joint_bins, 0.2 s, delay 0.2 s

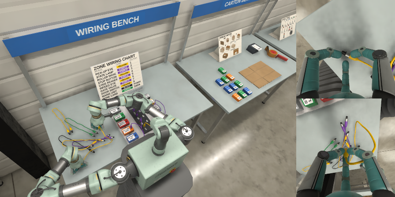R joints 93 -14 -78 72 -136 127 86, 435 177 190, 0 0 -100, -72 70 0, 8, tips 0 -11 146, 10 7 146, -11 7 146. L joints 100 81 -122 129 -128 86 31, 320 395 16, 0 0 -100, 99 10 0, 24, tips 0 22 132, 17 -9 131, -17 -10 131. Torso joints 372. Base. Camera -242 334 1332, 49 -40 -77, -54 -84 9

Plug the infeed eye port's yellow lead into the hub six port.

128 128 128 128 128 128 128 0 128 128 128 128 128 128 128 128 128 128 128 128 128 128 127 128 54 128 128 128 128 128 128 128 128 128 128 128 128 128
